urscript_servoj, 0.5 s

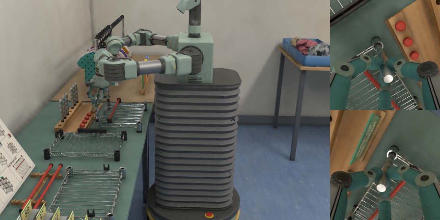R joints 87 43 -87 109 -134 104 33, 515 -201 164, 20 1 -98, -98 0 -20, 8, tips 0 -13 144, 11 6 144, -11 6 144. L joints 90 31 -92 107 -134 103 44, 515 117 162, 21 0 -98, 98 0 21, 8, tips 0 12 145, 11 -6 144, -10 -6 144. Torso joints 277. Base. Camera 82 2046 850, 4 -94 -35, -100 -4 0
servoj([1.5266, 0.7558, -1.5265, 1.9016, -2.3381, 1.8126, 0.5839]) # right
rq_move(240) # right
set_thumb([0.000, -0.013, 0.144]) # right
set_index([0.011, 0.006, 0.144]) # right
set_middle([-0.011, 0.006, 0.144]) # right
servoj([1.5708, 0.5426, -1.5983, 1.8609, -2.3397, 1.7973, 0.7626]) # left
rq_move(240) # left
set_thumb([0.000, 0.012, 0.145]) # left
set_index([0.011, -0.006, 0.144]) # left
set_middle([-0.010, -0.006, 0.144]) # left
set_torso([0.277])
set_base([0.000, 0.000, 0.0000])

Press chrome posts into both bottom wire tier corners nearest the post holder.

servoj([1.5056, 0.7467, -1.5358, 1.8786, -2.3389, 1.7992, 0.5785]) # right
rq_move(237) # right
set_thumb([0.000, 0.002, 0.135]) # right
set_index([-0.007, -0.005, 0.130]) # right
set_middle([0.008, -0.005, 0.130]) # right
servoj([1.5500, 0.5351, -1.6082, 1.8360, -2.3420, 1.7826, 0.7541]) # left
rq_move(237) # left
set_thumb([0.000, -0.002, 0.136]) # left
set_index([-0.007, 0.004, 0.131]) # left
set_middle([0.008, 0.005, 0.130]) # left
set_torso([0.275])
